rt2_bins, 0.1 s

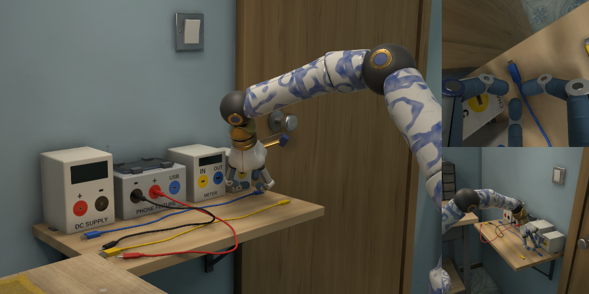R 654 -116 29, 27 -51 -82, -40 71 -58, 19, tips 0 -18 133, 15 9 132, -15 9 132. Base. Camera -285 869 398, 72 -67 -20, -68 -73 0

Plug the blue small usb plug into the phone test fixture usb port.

0 129 127 127 129 127 127 220 128 128 128 128 128 128 128 128 128 128 128 128
